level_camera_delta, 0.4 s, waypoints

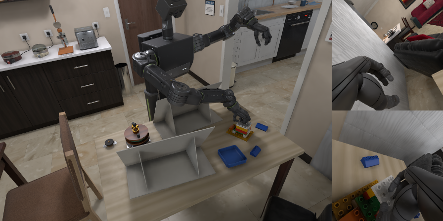R 371 742 889, 1 100 -1, 94 -1 -34, 12, tips 14 21 91, 15 56 87, 6 37 62, -8 34 55, -18 33 50. L 509 366 1110, 21 94 -27, -58 34 74, 26, tips 12 -20 105, 20 -59 105, 5 -58 105, -9 -34 56, -18 -32 50. Base. Camera 817, -5 57 82, 100 8 0

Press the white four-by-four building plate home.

R498483501500500502501t500500500i499502507m500500500r500500500l500500500 L502501499500500500501t500501500i500499500m500500500r500500499l500500500 B500500500
